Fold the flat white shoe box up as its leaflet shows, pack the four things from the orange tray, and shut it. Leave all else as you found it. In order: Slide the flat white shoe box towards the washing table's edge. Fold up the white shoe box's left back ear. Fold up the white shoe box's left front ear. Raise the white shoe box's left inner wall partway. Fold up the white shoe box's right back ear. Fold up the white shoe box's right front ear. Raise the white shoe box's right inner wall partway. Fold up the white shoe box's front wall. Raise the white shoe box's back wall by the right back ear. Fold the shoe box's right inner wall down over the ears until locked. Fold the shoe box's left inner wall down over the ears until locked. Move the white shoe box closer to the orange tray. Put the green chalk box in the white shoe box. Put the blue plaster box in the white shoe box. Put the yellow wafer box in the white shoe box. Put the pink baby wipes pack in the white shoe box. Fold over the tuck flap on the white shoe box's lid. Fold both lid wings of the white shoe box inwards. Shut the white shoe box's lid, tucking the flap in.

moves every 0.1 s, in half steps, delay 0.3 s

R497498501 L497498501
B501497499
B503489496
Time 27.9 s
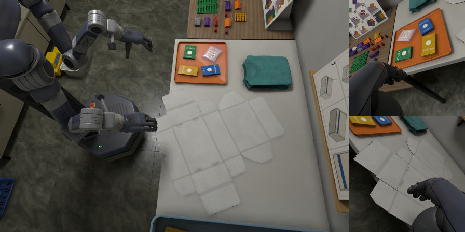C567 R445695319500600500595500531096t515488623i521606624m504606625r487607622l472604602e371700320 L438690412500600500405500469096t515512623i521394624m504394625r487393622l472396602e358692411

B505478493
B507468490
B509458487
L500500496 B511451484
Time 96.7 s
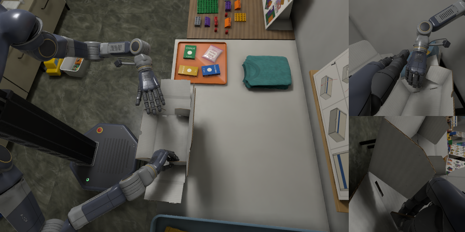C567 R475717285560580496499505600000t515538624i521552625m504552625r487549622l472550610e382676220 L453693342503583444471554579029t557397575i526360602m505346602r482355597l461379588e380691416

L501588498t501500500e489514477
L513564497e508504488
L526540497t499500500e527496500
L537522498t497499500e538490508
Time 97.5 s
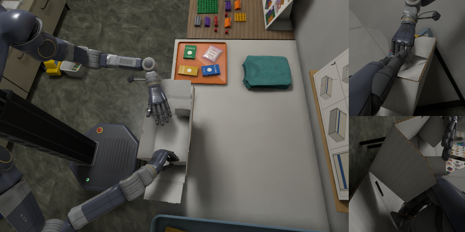C567 R475717285561579496499505600000t516538624i521552625m504552625r488549622l472550610e382676220 L460720342502583444472554579028t555396574i526360602m505346602r482355598l461379588e381694410

L538518497500498500500
L530518495498500504500t499501502
L518518496496500507500t501502502l499498498
L506518496497500510500t501502502l499498498
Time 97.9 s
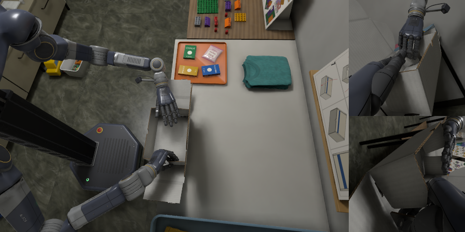C567 R475717285561579496499505600000t516538624i521552625m504552625r488549622l472550610e382676220 L469721341502583444472554579026t555395573i526360602m505349605r482355598l461379588e390690411

L504518497l498499498
Rt503511496i500496498r500495497 L501516498499500506500t500501501l498499498
Lt501501501
L496514498499500502500
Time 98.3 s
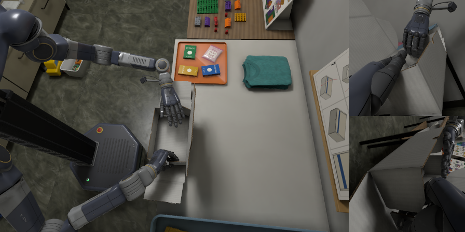C567 R475717285561580496499505600000t516538624i521552625m504552625r488549622l472550610e382676220 L472722340498582443470554579027t555396574i526360601m505349605r482355598l460378586e395689410

Lt502501501
Lt502501501l500498496
Rt502508498i499497499r501497498 Lt501501501l500498496
Rt501502500i500499500m500499500r500499500 Lt500500501l500498495
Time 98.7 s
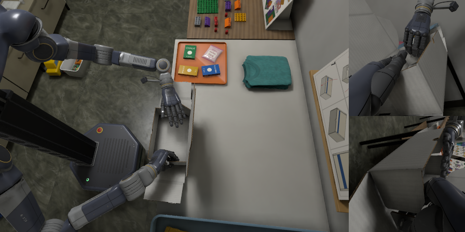C567 R475717285560580496499505600000t516538623i521553625m504552625r487549621l472550610e382676220 L472722340498582443469554579027t555396574i526360601m505349605r482355598l460378587e395689410

Rt500499500i500501500m500501500r500501500l500501500 Ll499497494
Rt500498500i500502500m500503500r500502500l500503500 Ll499497494
Rt500497500i500504500m500504500r500504500l500504500 Ll500500497
Rt500496500i500506500m500506500r500503499l500505500 Ll500500498
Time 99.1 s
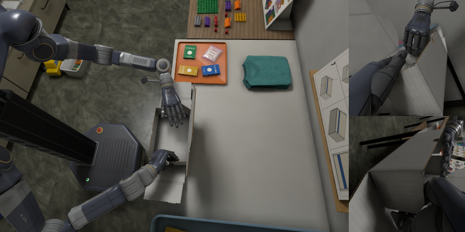C567 R475717285560580496499505600000t516537624i521553625m504552626r487550622l472550610e382676220 L472722340498582443469553579026t555396574i526360601m505349605r482355598l460376583e395689410

Rt500493500i500509500m500510500r500513500l500514500 Ll500500499
Rt500495500r500511500 Ll500499500
Rr500509501l500508500 Ll500500502
Ri500502500l500504500 Ll500501503
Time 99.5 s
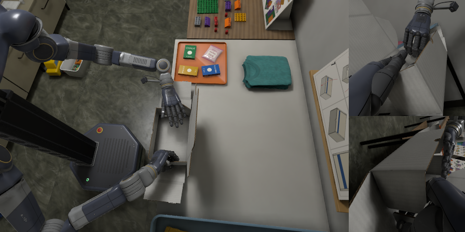C567 R475718284560580496500505600011t516533624i521559625m504559625r487555621l472557610e382676220 L472722340498582443469553579027t556396574i526360601m505349605r482355598l460375579e395689410

R497490501t500496500i500505500m500504500r500505500l500506500
R490448502t499487500i500513500m500513499r501513500l500511500 Ll500501502
R483410498t499495501i500505501m500505500r501505500l500505500 Ll500501502
R478402491504500502500t500490500i500509500m500509500r500509500l500509499e504460470 Ll500501502
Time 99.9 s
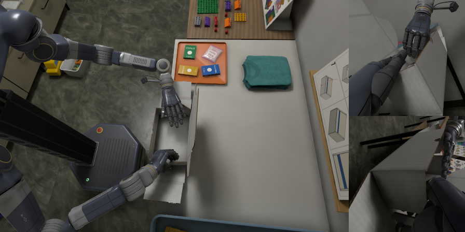C567 R475717285560580496500505600021t516529624i521565625m504565625r487565622l472567610e382676220 L472722340498582443469553579027t556396574i526360601m505349605r482355598l460375582e395689410

R477414479508504506500t500486500i500513500m500513500r500512500l500515499 Ll500501502
R477442466517510511500t500483500i500517500m500517500r500513500l500516499
R477468453526514515500i500512500m500512500r500512500
R475484443529516519500 Li501497496l500501501
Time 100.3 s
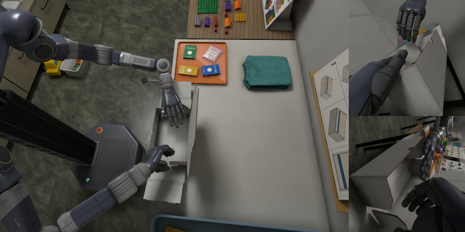C567 R470698282559581498501503600046t515517624i521577626m504578625r487578622l472580609e382669214 L472722340498582443469553579027t556396574i526360601m505349605r482355598l460376584e395689410

R475488438529518519500l501501500
R475490438529518519500l500501500e453514496
R475490438529516519500e457510496 Li500497496
R475490438529516519500e460510500
